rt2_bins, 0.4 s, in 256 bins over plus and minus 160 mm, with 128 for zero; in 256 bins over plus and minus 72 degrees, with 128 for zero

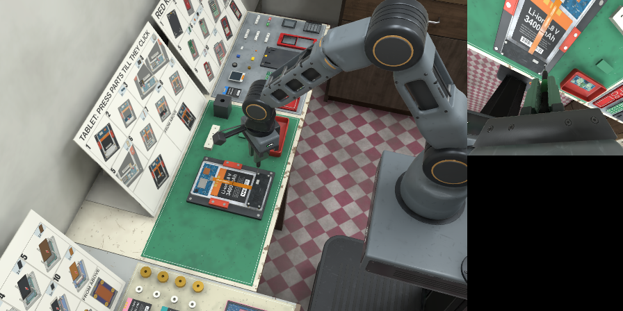R 473 -9 112, 0 0 -100, 70 -71 0, 13. Base. Camera 294 742 1121, 19 -57 -80, -96 -30 -1

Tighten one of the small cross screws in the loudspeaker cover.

0 127 128 128 128 128 215 236 128 128 128
